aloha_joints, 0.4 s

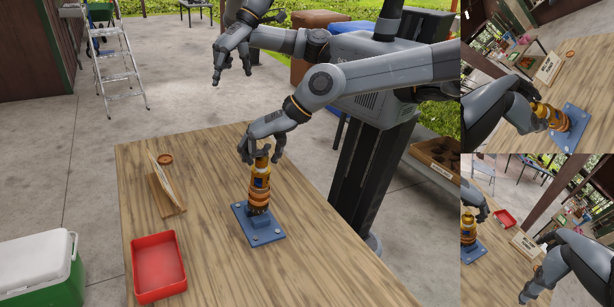R joints 75 65 -32 106 -108 101 -131, 523 -130 339, 0 0 -100, 100 0 0, 71, tips 17 -13 122, 29 105 124, 6 44 75, -13 40 67. L joints 122 73 -115 118 97 -36 31, 582 100 224, 0 1 -100, -80 60 0, 40, tips 17 -18 124, 26 -75 125, 6 -75 125, -13 -40 66. Torso joints 602. Base. Camera 947 519 625, -45 -68 -58, -84 54 1
[2.132, 1.269, -2.005, 2.062, 1.689, -0.623, 0.537, 0.42, 0.017, -0.018, 0.124, 0.026, -0.075, 0.125, 0.006, -0.075, 0.125, -0.013, -0.040, 0.066, 1.305, 1.136, -0.562, 1.849, -1.890, 1.759, -2.288, 0.74, 0.017, -0.013, 0.122, 0.029, 0.105, 0.124, 0.006, 0.044, 0.075, -0.013, 0.040, 0.067, 0.602, 0.000, 0.000, 0.000]

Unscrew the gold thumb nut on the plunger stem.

[1.683, 1.216, -1.437, 1.750, 2.202, -0.982, -0.581, 0.42, 0.017, -0.018, 0.124, 0.026, -0.075, 0.125, 0.006, -0.075, 0.125, -0.013, -0.040, 0.066, 1.301, 1.139, -0.561, 1.851, -1.889, 1.757, -2.289, 0.74, 0.017, -0.013, 0.122, 0.029, 0.105, 0.123, 0.006, 0.043, 0.075, -0.013, 0.040, 0.067, 0.603, 0.000, 0.000, 0.000]
